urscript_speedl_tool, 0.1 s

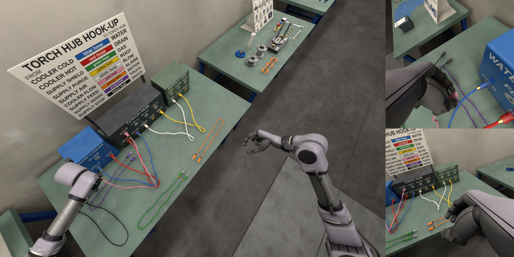R 242 595 198, -63 72 -28, -27 14 95, 23, tips 15 28 124, 22 66 125, 5 66 125, -11 40 66, -27 38 59. L -474 742 82, 16 91 39, 57 -40 71, 9, tips 15 -32 124, 22 -59 125, 5 -54 125, -12 -43 56, -28 -40 51. Base. Head 0 64. Camera 873, 0 90 44, 100 0 0

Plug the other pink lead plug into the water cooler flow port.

speedl(in_tool([0.000, 0.000, 0.000, 0.00, 0.00, 0.00]), a=5) # right
rq_move(194) # right
set_thumb([0.000, 0.000, 0.000]) # right
set_index([0.000, 0.000, 0.000]) # right
set_middle([0.000, 0.000, 0.000]) # right
set_ring([0.000, 0.000, 0.000]) # right
set_little([0.000, 0.000, 0.000]) # right
speedl(in_tool([0.022, 0.133, 0.074, -0.29, 0.01, -0.04]), a=5) # left
rq_move(255) # left
set_thumb([0.000, 0.000, 0.000]) # left
set_index([0.000, 0.000, 0.000]) # left
set_middle([0.000, 0.000, 0.000]) # left
set_ring([0.000, 0.000, 0.000]) # left
set_little([0.000, 0.000, 0.000]) # left
set_base([0.000, 0.000, 0.00])
set_head([0.00, 0.00])
